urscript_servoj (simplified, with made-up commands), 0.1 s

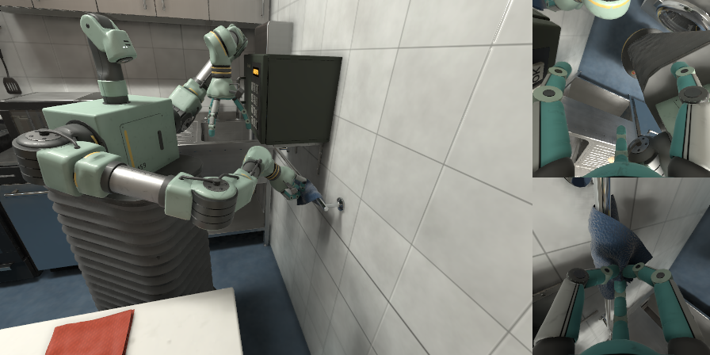R joints 79 -4 -93 91 -163 69 79, 525 248 927, 53 55 -64, -78 2 -63, 5, tips 0 -11 144, 8 5 143, -10 3 143. L joints -27 138 70 132 -70 98 -42, 262 173 1162, 0 0 -100, 0 -100 0, 142, tips 0 82 147, 71 -41 147, -71 -41 147. Torso joints 338. Camera 620 -540 1373, -25 86 -45, 96 29 3
right: servoj([1.3831, -0.0661, -1.6194, 1.5946, -2.8405, 1.2045, 1.3750])
right: rq_move(246)
right: set_thumb([0.000, -0.011, 0.144])
right: set_index([0.008, 0.005, 0.143])
right: set_middle([-0.010, 0.003, 0.143])
left: servoj([-0.4734, 2.4086, 1.2181, 2.3077, -1.2164, 1.7078, -0.7356])
left: rq_move(0)
left: set_thumb([0.000, 0.082, 0.147])
left: set_index([0.071, -0.041, 0.147])
left: set_middle([-0.071, -0.041, 0.147])
set_torso([0.338])

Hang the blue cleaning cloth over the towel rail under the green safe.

right: servoj([1.3757, -0.0655, -1.6229, 1.5966, -2.8489, 1.2040, 1.3785])
right: rq_move(249)
right: set_thumb([0.000, 0.003, 0.135])
right: set_index([-0.011, -0.006, 0.129])
right: set_middle([0.012, -0.006, 0.129])
